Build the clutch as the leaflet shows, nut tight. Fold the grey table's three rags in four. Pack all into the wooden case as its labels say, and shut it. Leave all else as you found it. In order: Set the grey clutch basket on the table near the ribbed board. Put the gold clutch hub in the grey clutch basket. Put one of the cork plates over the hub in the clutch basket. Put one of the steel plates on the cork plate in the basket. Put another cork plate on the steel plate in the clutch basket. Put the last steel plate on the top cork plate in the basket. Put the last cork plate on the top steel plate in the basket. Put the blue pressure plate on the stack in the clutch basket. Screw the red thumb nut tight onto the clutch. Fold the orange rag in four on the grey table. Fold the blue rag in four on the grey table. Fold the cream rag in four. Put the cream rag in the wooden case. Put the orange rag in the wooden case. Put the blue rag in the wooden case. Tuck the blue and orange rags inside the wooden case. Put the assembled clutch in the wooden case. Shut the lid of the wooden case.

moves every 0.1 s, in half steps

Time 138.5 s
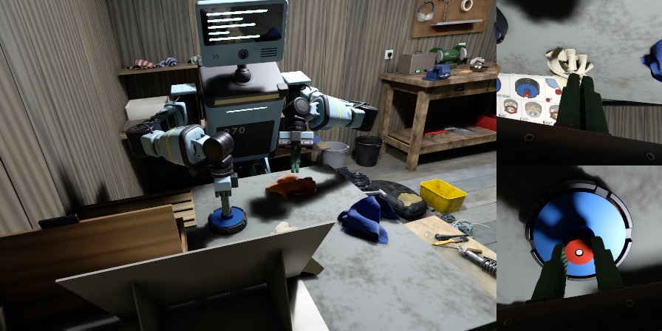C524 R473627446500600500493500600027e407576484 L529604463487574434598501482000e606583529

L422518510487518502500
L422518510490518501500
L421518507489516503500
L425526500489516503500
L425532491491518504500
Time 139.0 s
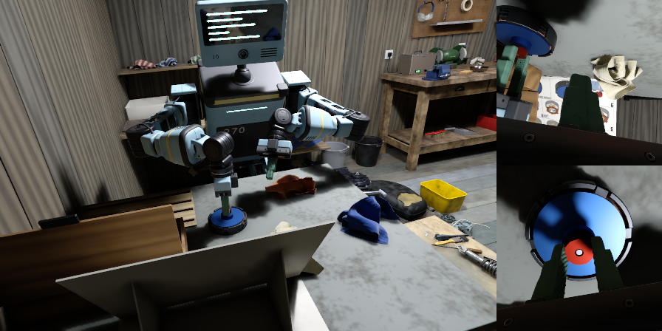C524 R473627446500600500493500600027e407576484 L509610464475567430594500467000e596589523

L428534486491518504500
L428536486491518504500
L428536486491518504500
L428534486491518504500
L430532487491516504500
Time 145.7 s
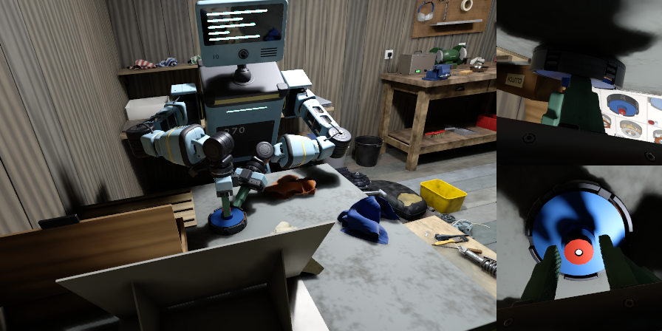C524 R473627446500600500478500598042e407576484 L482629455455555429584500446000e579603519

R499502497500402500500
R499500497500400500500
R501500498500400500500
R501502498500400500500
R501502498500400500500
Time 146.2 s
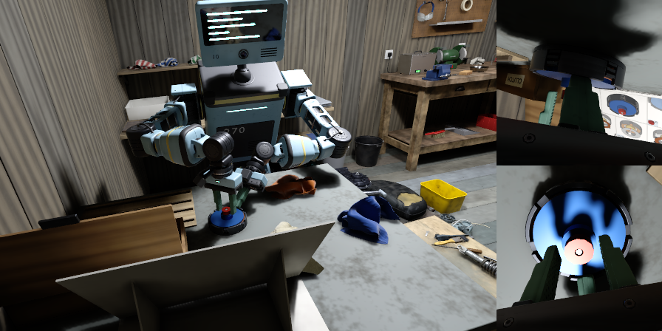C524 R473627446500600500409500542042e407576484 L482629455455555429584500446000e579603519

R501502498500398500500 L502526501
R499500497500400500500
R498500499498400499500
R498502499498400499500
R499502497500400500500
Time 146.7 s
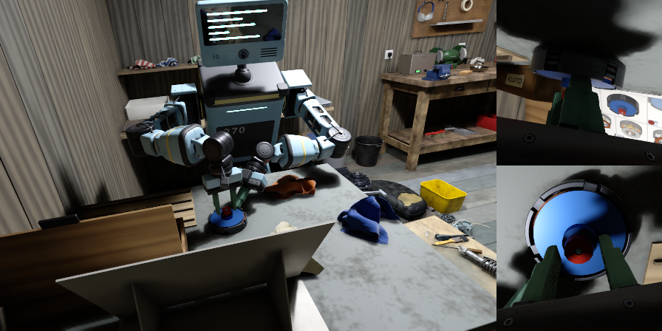C524 R473627446500600500413500451042e407575484 L482629455455555429584499446000e579603519

R502502496500400500500
R501500498500400500500
R501502498500398500500
R499502497500398500500
R501502498500418500500
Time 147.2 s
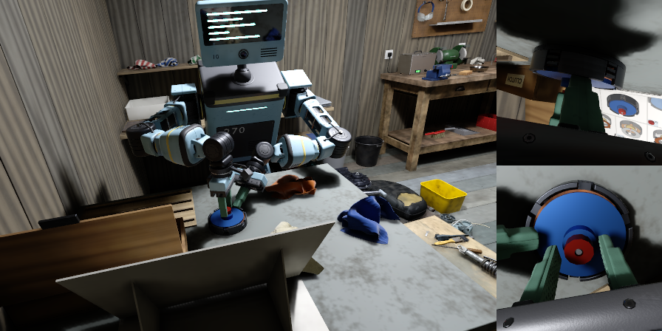C524 R473627446500600500487500401042e407575484 L482629455455555429584500446000e579603519

R500500500500458500500
R501500498500488500500
R499502497
R499502497
hold
hold
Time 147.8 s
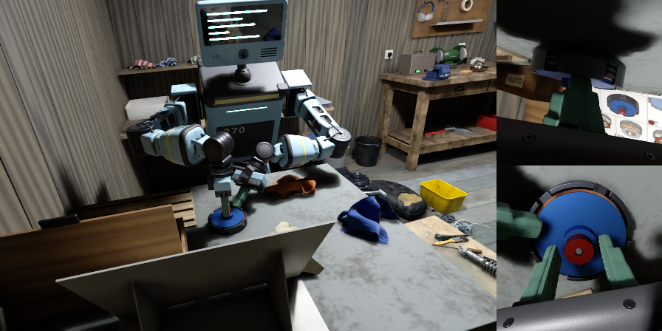C524 R473627446500600500507500400042e407575484 L482629455455555429584500446000e579603519

R499502497500500500495
hold
R501502498500500500495
L502526501
R500500500500500500495
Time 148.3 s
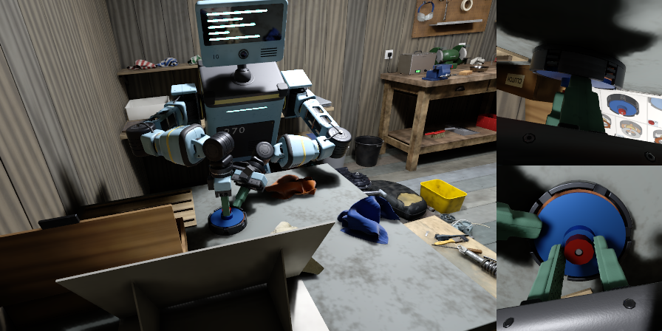C524 R473627446500600500507500400032e407575484 L482629455455555429584500446000e579603519

hold
R499500497500500500495
hold
R499500497500500500495
R499500497500500500504
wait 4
R499500497500506500500
R499500497500518500500
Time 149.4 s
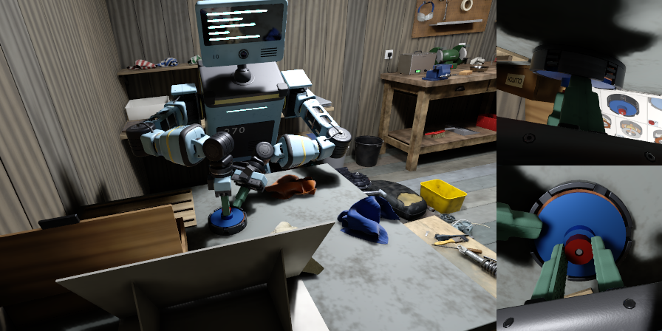C524 R473627446500600500505500400027e407575484 L482629455455555429584499446000e579603519

R499500497500528500500
R501500498500532500500
R501500498500532500500
R501500498500532500500
R501500498500530500500
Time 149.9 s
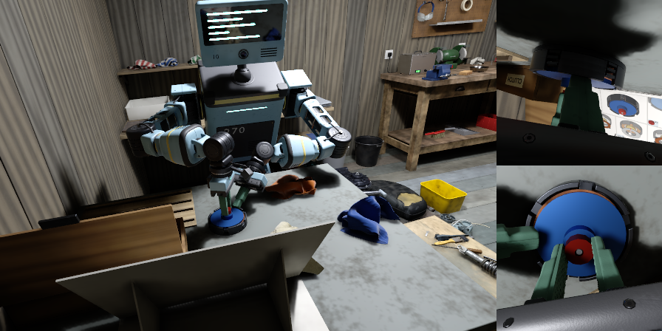C524 R473627446500600500477500403027e407576484 L482629455455555429584499446000e579603519

R501500498501530498500
R501500498501530498500
R501500498500532500500
R501500498500532500500
R501500498501530498500
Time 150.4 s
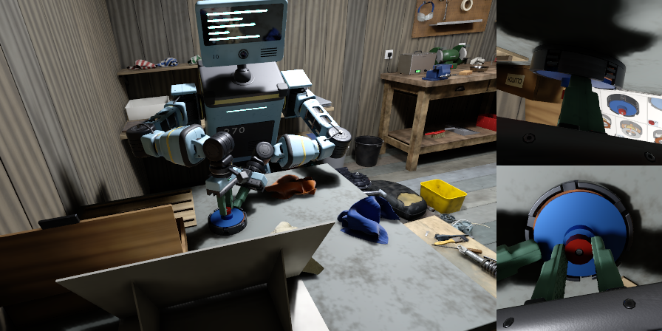C524 R473627446500600500450500413027e407576484 L482629455455555429584499446000e579603519

R499500497500530500500
R499500497500532500500
R501500498501532498500
R501500498500530500500
R501500498500530500500
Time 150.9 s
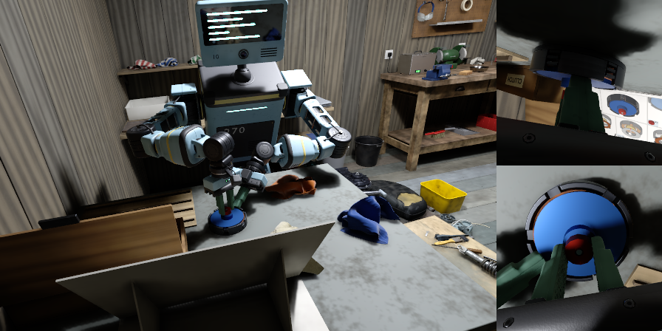C524 R473627446500600500429500429027e407577484 L482629455455555429584499446000e579603519

R501500498501530498500
R501500498501526498500
hold
hold
hold
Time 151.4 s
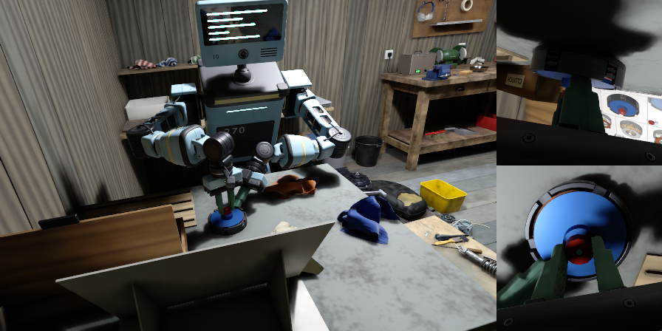C524 R473627446500600500417500445027e407577484 L482629455455555430584499446000e579603519

R501500498501514498500
R501500498503544499500
R501500498503566499500
R501500498501574498500
R501500498500574500500
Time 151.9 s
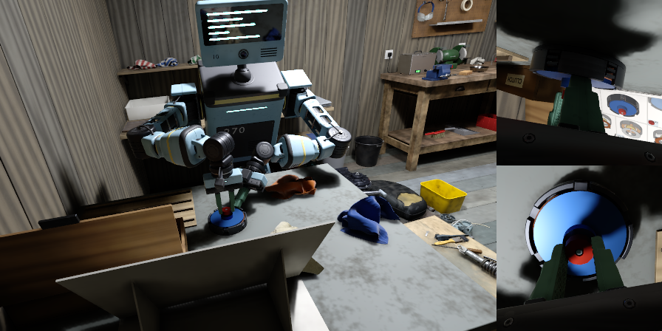C524 R473627446500600500401500483027e407578484 L482629455455555429584499446000e579603519

R499500497501576498500
R499500497501576498500
R498500499500574500500
R499500497500576500500
R499500497501576498500
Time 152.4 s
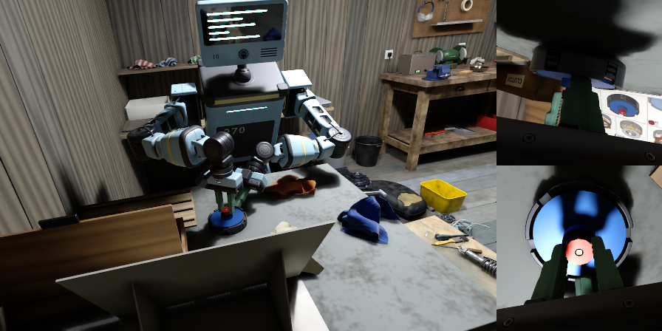C524 R473627446500600500410500544027e408579484 L482629455455555430584500446000e579603519

R499500497500574500500
R499500497500574500500
R499500497501574498500
R499500497500576500500
R498500499500576500500
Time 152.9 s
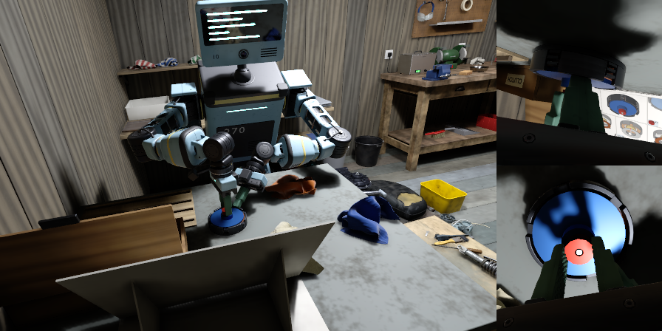C524 R473627446500600500460500592027e408580484 L482629455455555430584500446000e579603519

R499500497501560498500
R499500497500532500500
hold
hold
R499502497500500500515
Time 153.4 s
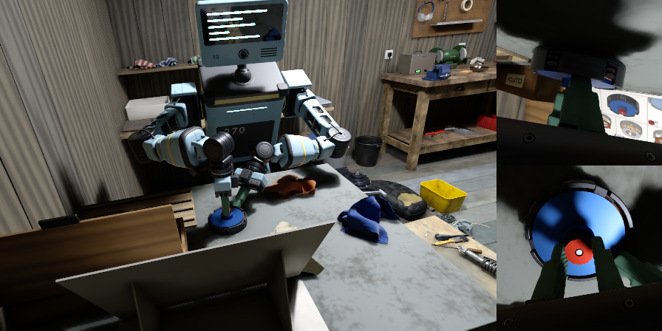C524 R473627446500600500494500600027e408581484 L482629455455555430584500446000e579603519

hold
hold
hold
hold
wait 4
R501502498500482500500
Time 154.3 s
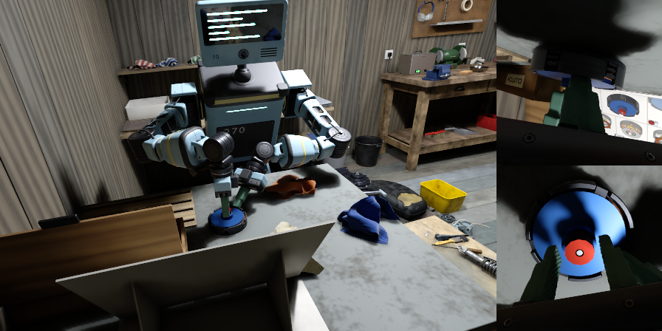C524 R473627446500600500493500600042e408581484 L482629455455555429584499446000e579603519

R501502498500442500500
R501502498500410500500
R499502497500400500500
R499502497500400500500
R498502499500400500500
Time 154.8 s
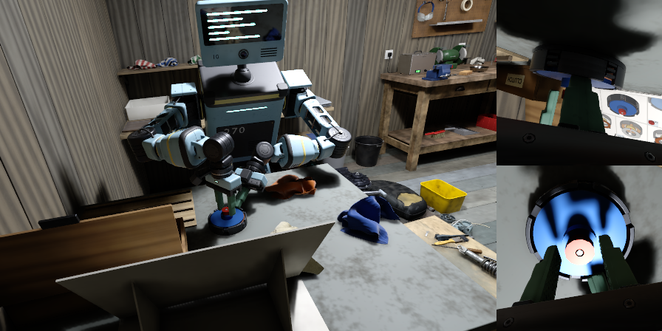C524 R473627446500600500422500562042e408580484 L482629455455555429584499446000e579603519

R498502499500400500500
R499502497500398500500
R501500498500400500500
R501500498498400499500
R501502498498400499500
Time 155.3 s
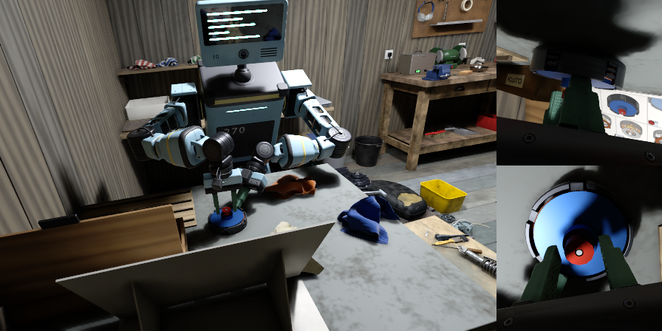C524 R473627446501600500403501474042e407579484 L482629455455555429584499446000e579603519

R501502498500398500500
R500502500500400500500
R498502499500400500500
R499502497500398500500
R502500496500400500500
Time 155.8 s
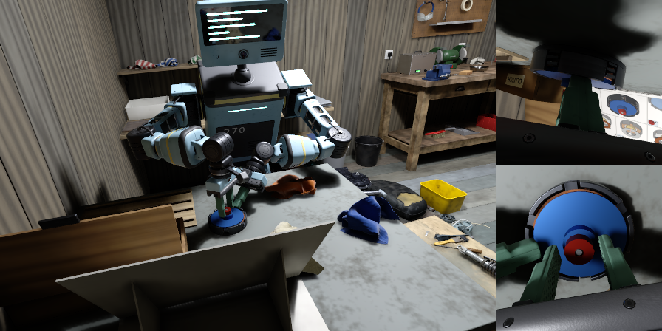C524 R473627446500600501464501407042e407578484 L482629455455555429584499446000e579603519

R501500498500400500500
R498502499500426500500
R498502499500466500500
R499502497500492500500
hold
hold
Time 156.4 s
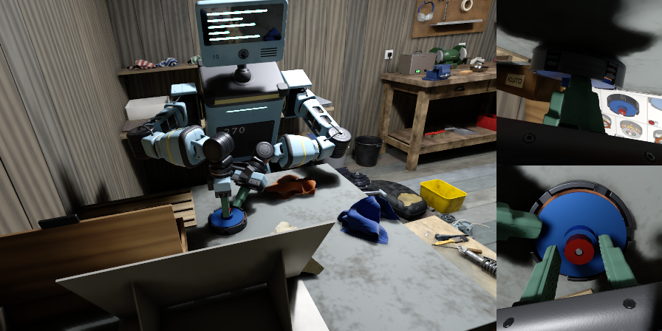C524 R473627446500600501506501400042e407578484 L482629455455555429584499446000e579603519

R501502498500500500495
hold
R501502498500500500495
hold
R499502497500500500495
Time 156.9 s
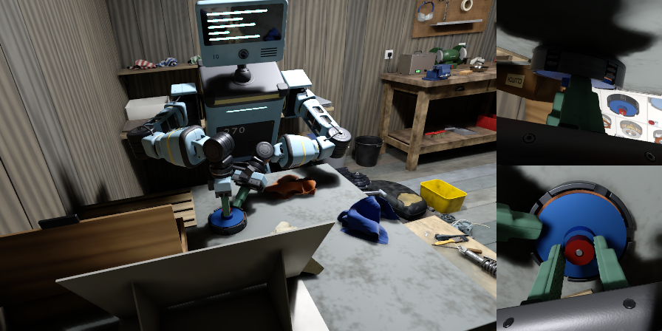C524 R474627446500600500506500400032e407578484 L482629455455555429584499446000e579603519

hold
R499502497500500500495
hold
R499502497500500500495
R499502497500500500504
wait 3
R499502497500508500500
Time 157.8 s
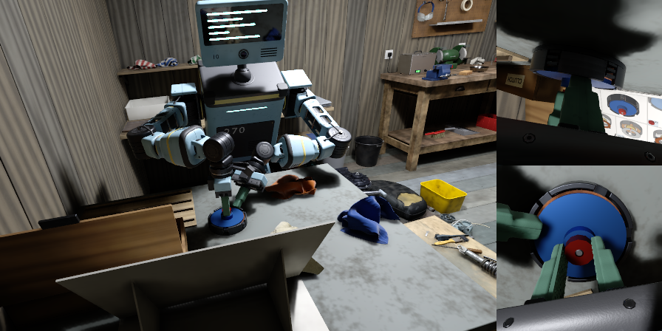C524 R474627446500600500506500400027e407578484 L482629455455555429584499446000e579603519

R499502497500536500500
R499502497500566500500
R499502497500578500500
R501502498500580500500
R500502500500582500500
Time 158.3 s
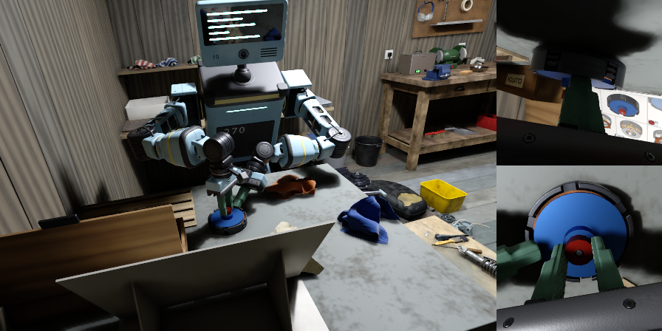C524 R474627446500600500446500416027e408579484 L482629455455555429584499446000e579603519

R500502500501582498500
R500502500501580498500
R501500498503580499500
R501500498503580499500
R501500498501578498500
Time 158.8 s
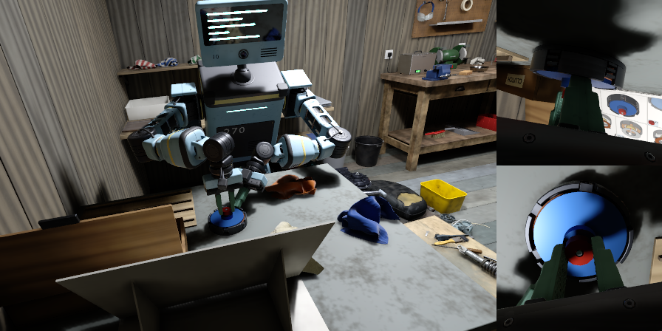C524 R473627446500600500405500468027e408580484 L482629455455555430584499446000e579603519

R501500498501580498500
R501500498501580498500
R501500498501580498500
R501500498501580498500
R501500498501580498500
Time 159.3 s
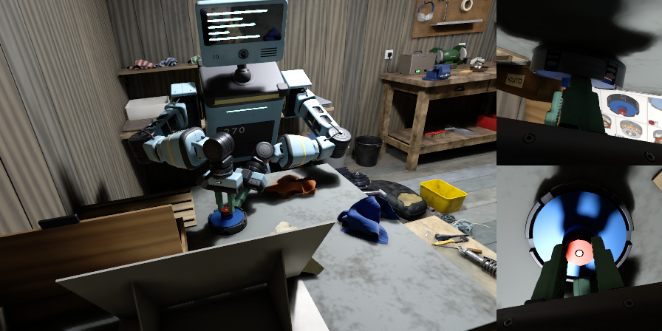C524 R473628446500600500412500547027e408582484 L482629455455555430584499446000e579603519

R501500498501582498500
R501500498501582498500
R501500498501580498500
R501500498501580498500
R501500498501580498500
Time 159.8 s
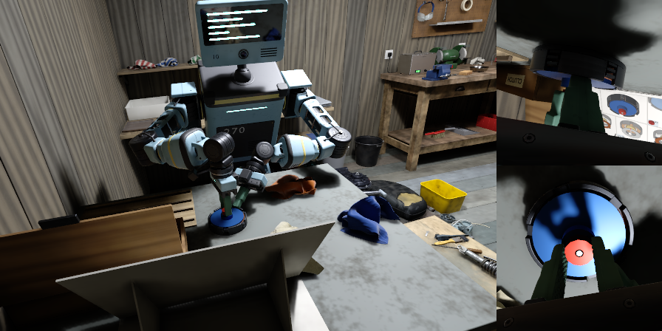C524 R473628446499600500468500595027e409584484 L482629455455555430584499446000e579603519

R501500498501572498500
R501500498501544498500
hold
hold
R501502498500500500515
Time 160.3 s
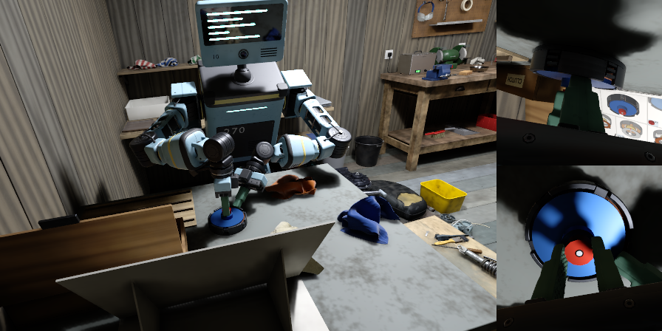C524 R473628446499600500494500600027e409585485 L482629455455555430584499446000e579603519

hold
hold
hold
hold
R498502499500490500500
R498502499500454500500
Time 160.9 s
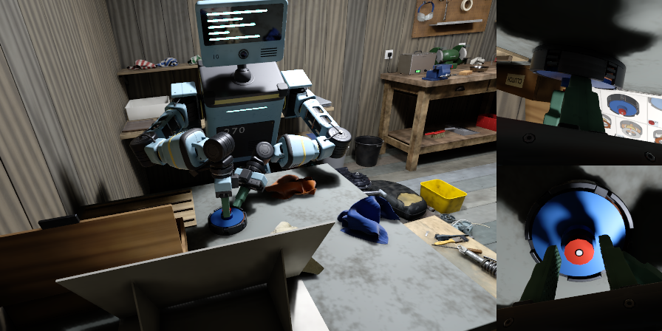C524 R473628446499600500491500600042e409585485 L482629455455555430584500446000e579603519

R499502497500418500500
R499502497500402500500
R499502497500400500500
R502500496500400500500
R502500496500400500500
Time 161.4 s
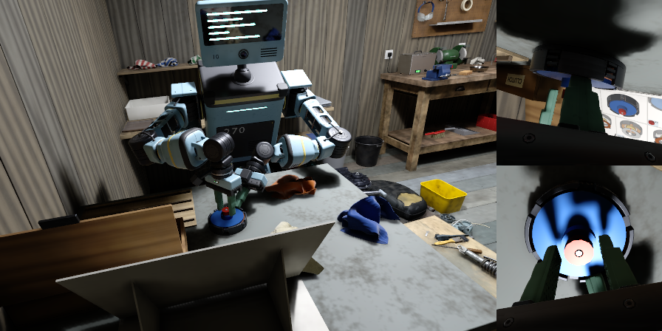C524 R473628446500600500419500559042e408583484 L482629455455555430584499446000e579603519

R501502498500400500500
R498502499500400500500
R498502499500398500500
R499502497498400499500
R499502497498400499500
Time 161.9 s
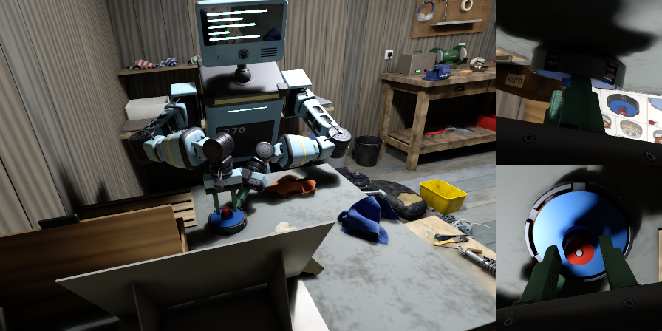C524 R473628446500600500404500470042e408582484 L482629455455555430584500446000e579603519

R499500497500398500500
R501500498500400500500
R501502498500398500500
R500502500500398500500
R501502498500400500500
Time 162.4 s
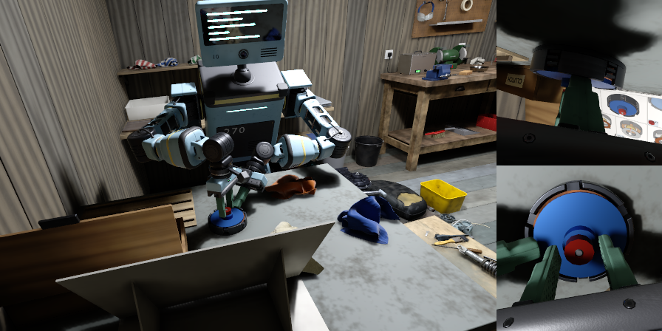C524 R473628446501600500468501405042e407580484 L482629455455555430584500446000e579603519

R501502498500416500500
R499502497500454500500
hold
hold
hold
R501500498500500500500
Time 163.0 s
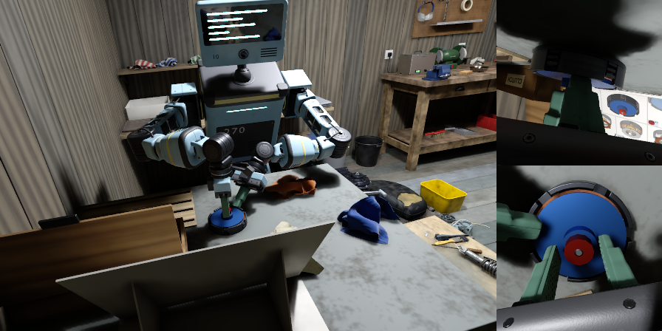C524 R473627446500600500506500400042e407580484 L482629455455555430584499446000e579603519

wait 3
R501502498500500500495
hold
hold
R498502499500500500495
hold
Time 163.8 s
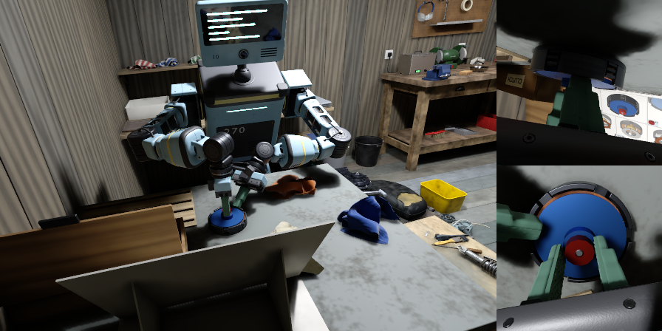C524 R474627446500600500506500400032e407580484 L482629455455555430584500446000e579603519

R499502497500500500495
hold
R501502498500500500495
hold
R501502498500500500495
R501502498500500500504
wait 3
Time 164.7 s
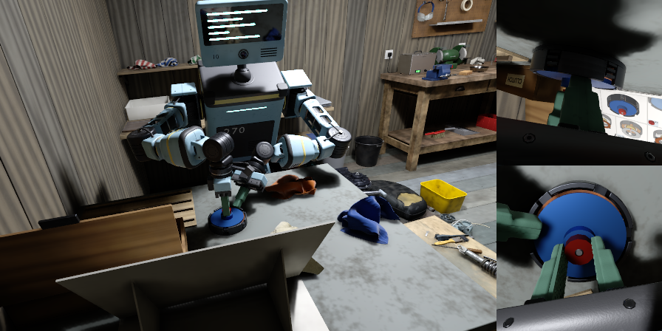C524 R473628446500600500506500400027e407580484 L482629455455555430584499446000e579603519

R501502498500512500500
R501502498501544498500
R501502498501570498500
R499502497503578499500
R499502497503580499500
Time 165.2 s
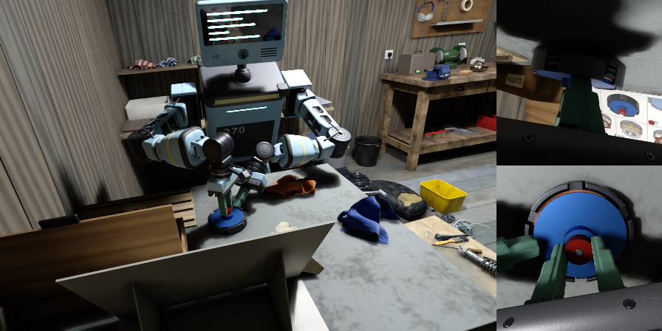C524 R473628446500600500457500410027e407581484 L482629455455555429584499446000e579603519

R499502497500580500500
R501502498500580500500
R501502498501580498500
R501502498501580498500
R499502497501582498500
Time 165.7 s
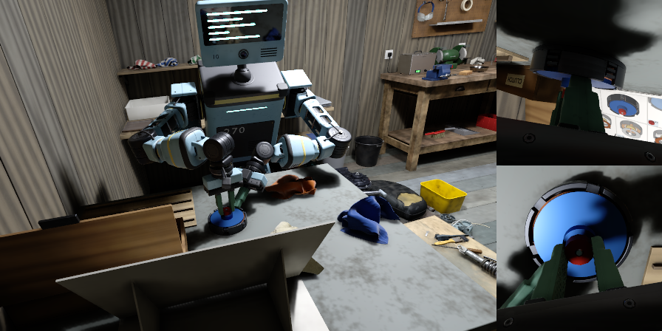C524 R473628446500600499407500463027e408582484 L482629455455555430584499446000e579603519

R499502497501582498500
R499502497501580498500
R501502498501580498500
R501502498501582498500
R501502498501580498500
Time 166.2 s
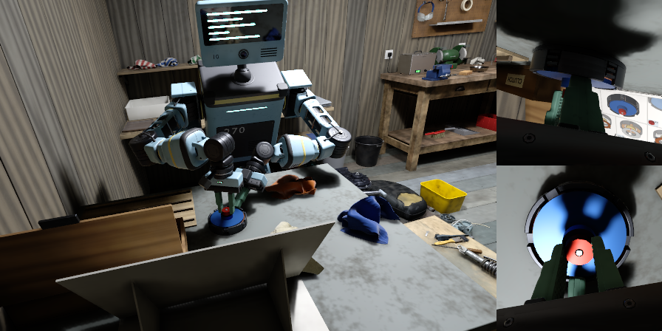C524 R473628446499600499407499537027e409584484 L482629455455555430584500446000e579603519

R501502498501580498500
R499502497501580498500
R499502497501580498500
R499502497501580498500
R501502498501580498500
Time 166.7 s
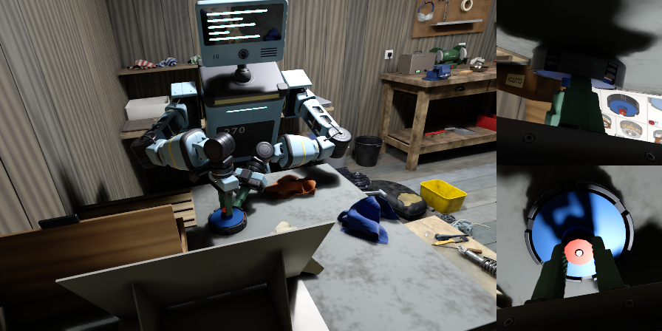C524 R473628446499600500450499586027e409586485 L482629455455555430584500446000e579603519

R501502498501580498500
R501502498501568498500
R501502498501538498500
hold
hold
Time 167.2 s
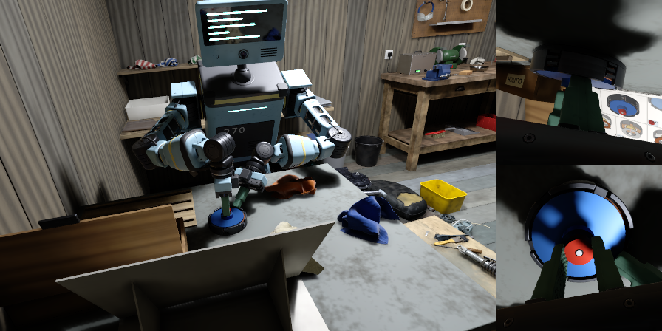C524 R473628446499600500494500600027e410587485 L482629455455555430584499446000e579603519

R499502497500500500515
hold
hold
hold
hold
R501502498500484500500
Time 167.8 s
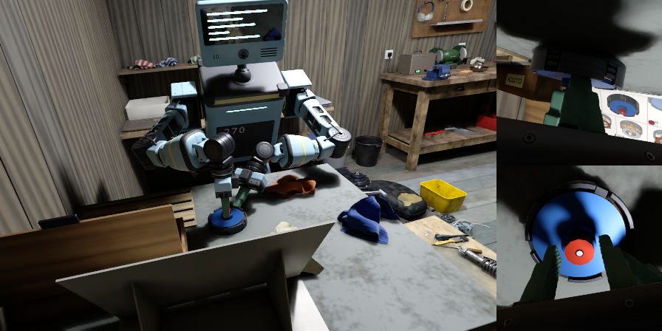C524 R473628446499600500494500600042e410587485 L482629455455555430584500446000e579603519

R501502498500446500500
R499500497500414500500
R498500499500402500500
R500502500500400500500
R501502498500400500500
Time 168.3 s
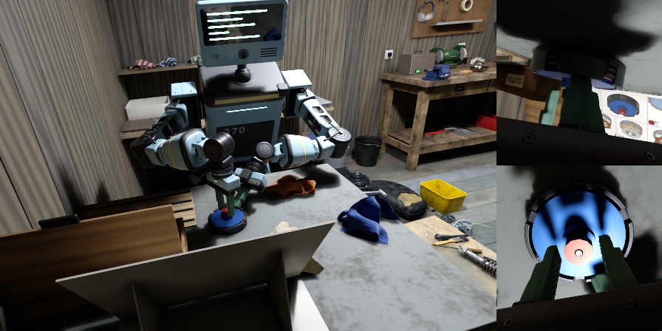C524 R473628446499600500429500570042e409586485 L482629455455555430584500446000e579603519

R499502497500400500500
R499500497500400500500
R501502498500398500500
R501502498500400500500
R499502497500398500500
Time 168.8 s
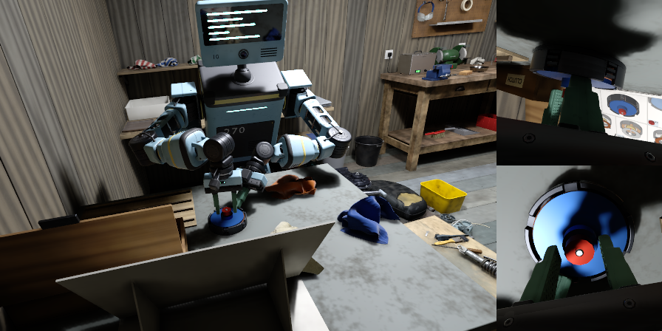C524 R473628446500600500401500485042e408584484 L482629455455555430584500446000e579603519

R499500497498400499500
R501502498498400499500
R501502498500400500500
R501502498500400500500
R499502497500398500500
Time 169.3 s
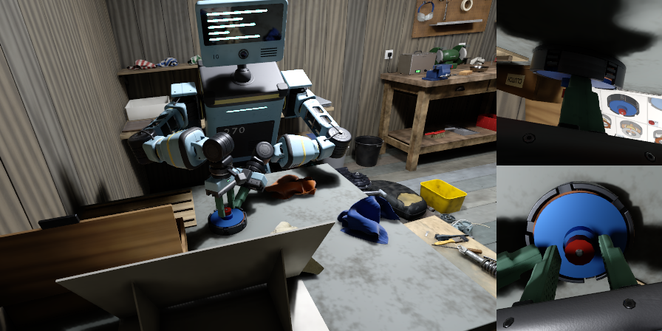C524 R474628446501600500454500411042e408582484 L482629455455555430584500446000e579603519

R499502497500400500500
R499500497500422500500
R500500500500460500500
hold
R499502497
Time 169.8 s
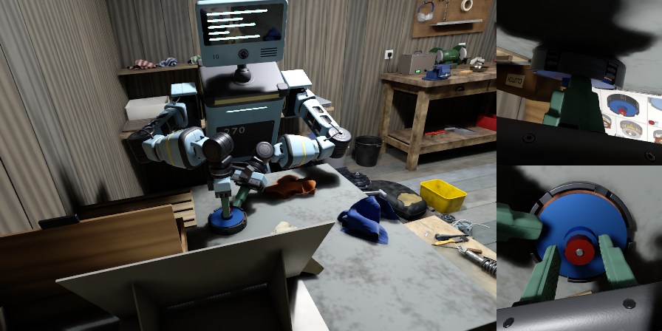C524 R474628446501600500507500400042e407581484 L482629455455555430584500446000e579603519

hold
hold
R501502498
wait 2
R501502498500500500495
hold
R499500497500500500495
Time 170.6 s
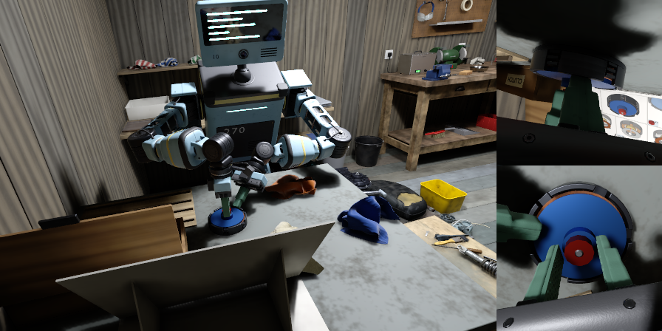C524 R474628446501600500506500400037e407581484 L482629455455555430584500446000e579603519

R499500497500500500495
hold
R501502498500500500495
hold
R499502497500500500495
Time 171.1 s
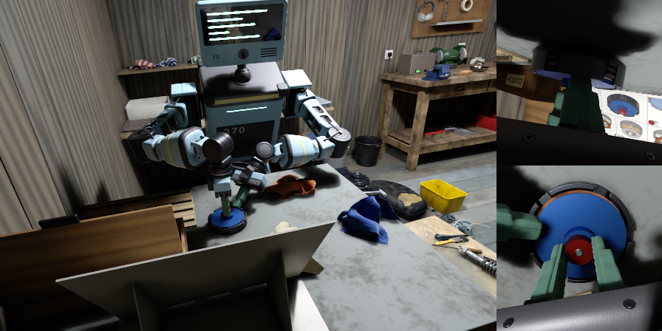C524 R474628446501600500506500400028e407581484 L482629455455555430584499446000e579603519

hold
R499502497500500500495
R499502497500500500504
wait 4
R499502497500518500500
R499502497500550500500
R499502497500572500500
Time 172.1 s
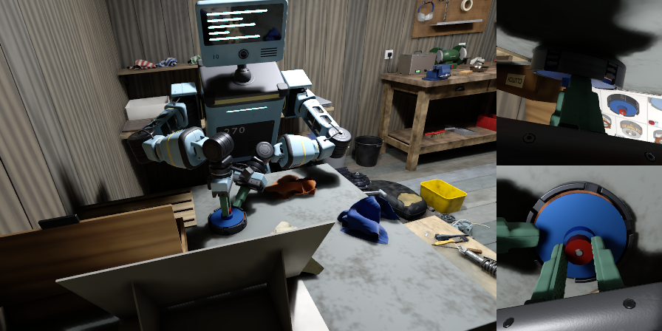C524 R474628446501600500483500402027e407581484 L482629455455555430584500446000e579603519

R499502497502580501500
R501502498503580499500
R501502498501580498500
R501502498501580498500
R501502498501582498500
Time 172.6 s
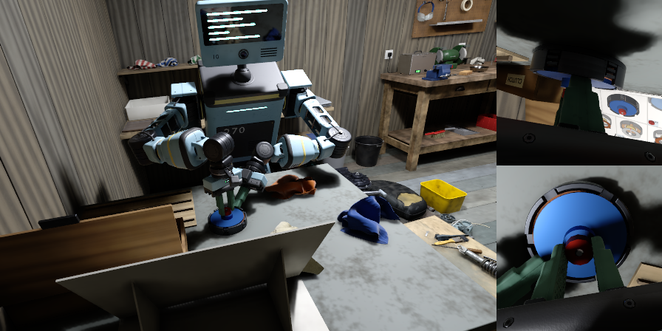C524 R473628446500600499420500440027e408583484 L482629455455555430584500446000e579603519

R501502498501580498500
R501502498501580498500
R501502498501580498500
R501502498501580498500
R501502498501580498500
